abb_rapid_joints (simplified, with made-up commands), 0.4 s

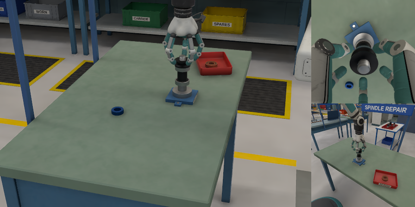R joints 15 40 104 0 36 -116, 572 -135 158, 0 0 -100, -20 98 0, 69, tips 0 -42 147, 40 -13 147, 25 34 147, -25 34 147, -40 -13 146. Torso joints 859. Base. Camera 91 1225 724, 35 -81 -46, -92 -39 -2
MoveAbsJ [14.9,39.8,103.7,-0.1,36.4,-116.1], v10, fine, tool0;
g_MoveTo 68.7;
Set_thumb [0.0,-42.1,146.6];
Set_index [40.0,-12.8,146.6];
Set_middle [25.1,34.3,146.7];
Set_ring [-24.8,34.4,146.5];
Set_little [-40.5,-13.1,146.4];
Set_torso [859.5];
Set_base [0.0,0.0,0.0];

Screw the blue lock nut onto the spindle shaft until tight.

MoveAbsJ [9.5,38.1,98.2,-0.2,43.5,-123.8], v200, fine, tool0;
g_MoveTo 58.5;
Set_thumb [0.0,-37.0,146.7];
Set_index [35.0,-11.8,146.6];
Set_middle [22.1,30.2,146.7];
Set_ring [-21.8,30.3,146.5];
Set_little [-36.5,-12.2,146.4];
Set_base [0.1,-0.1,0.0];
